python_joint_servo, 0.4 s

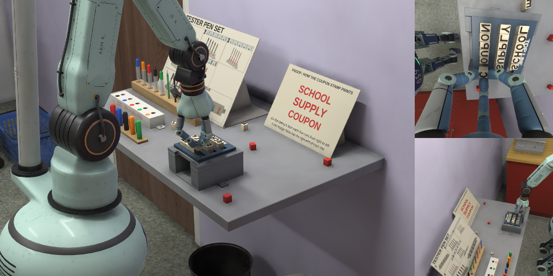R joints -9 2 138 0 26 37, 316 58 122, 11 4 -99, 88 -47 8, 9, tips 0 -18 146, 13 7 146, -4 2 141. Torso joints 291. Base. Camera -531 -1244 868, 50 75 -43, 82 -57 -4
arm.servo_j([-0.163, 0.033, 2.417, -0.001, 0.462, 0.647])
arm.gripper.move(0.009)
arm.move_thumb(0.000, -0.018, 0.146)
arm.move_index(0.013, 0.007, 0.146)
arm.move_middle(-0.004, 0.002, 0.141)
torso.move(0.291)
base.move(0.000, 0.000, 0.000)

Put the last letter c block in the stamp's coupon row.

arm.servo_j([-0.155, 0.038, 2.421, 0.034, 0.450, 0.604])
arm.gripper.move(0.000)
arm.move_thumb(0.000, -0.005, 0.140)
arm.move_index(0.003, -0.007, 0.138)
arm.move_middle(-0.002, 0.000, 0.139)
